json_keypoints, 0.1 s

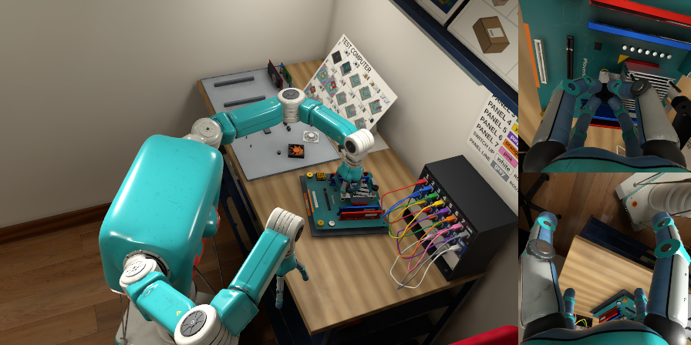R 367 -176 242, 0 -1 -100, -24 97 -1, 126, tips 0 -73 123, 72 0 123, 0 72 123, -72 0 123. L 534 303 92, 0 0 -100, 30 95 0, 14, tips 0 13 123, 13 0 122, 0 -14 122, -14 0 123. Base. Camera 388 -826 1326, -9 67 -73, 98 19 5
{"right": {"points": [367.5, -175.5, 361.6, 384.8, -247.1, 242.0, 350.2, -105.2, 241.3], "thumb": [0.0, -72.6, 123.2], "index": [72.4, 0.0, 123.3], "middle": [0.0, 72.4, 123.3], "ring": [-72.4, 0.0, 123.3]}, "left": {"points": [534.9, 302.2, 212.4, 539.4, 318.9, 92.5, 529.3, 286.6, 92.4], "thumb": [0.0, 13.2, 122.6], "index": [13.3, 0.0, 121.8], "middle": [0.0, -14.1, 122.3], "ring": [-14.1, 0.0, 122.6]}, "base": [0.0, 0.0, 0.000]}

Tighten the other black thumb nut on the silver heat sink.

{"right": {"points": [367.1, -175.7, 361.7, 384.5, -247.3, 242.1, 349.9, -105.4, 241.3], "ring": [-72.3, 0.0, 123.3]}, "left": {"points": [534.1, 301.9, 212.9, 540.7, 310.1, 92.9, 526.8, 295.0, 92.9], "thumb": [0.0, -9.5, 107.3], "index": [-16.5, 0.0, 99.9], "middle": [0.0, 16.6, 99.1], "ring": [17.8, 0.0, 98.4]}}
